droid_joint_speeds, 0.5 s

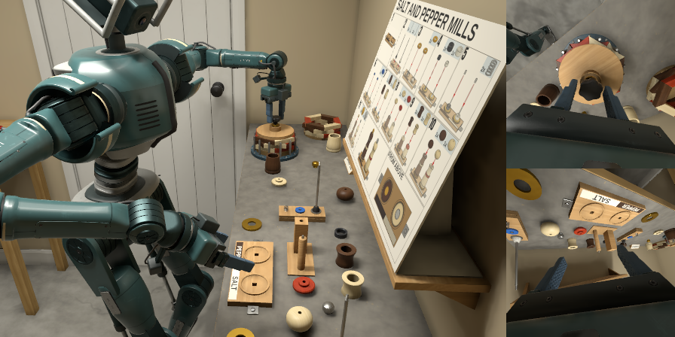R joints 114 90 -135 128 -84 24 -24, 406 -246 145, 51 60 -62, -77 64 -1, 94. L joints 107 108 -107 109 -95 91 151, 278 541 138, 0 -1 -100, 51 86 -1, 48. Torso joints 455. Base. Camera 646 -853 662, -28 85 -45, 95 31 0

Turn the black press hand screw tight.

[0.00, 0.00, 0.00, 0.00, 0.00, 0.00, 0.00, 0.14, 0.00, 0.00, 0.00, 0.00, 0.00, 0.00, -0.01, 1.00, 0.000, 0.000, 0.000, 0.000]
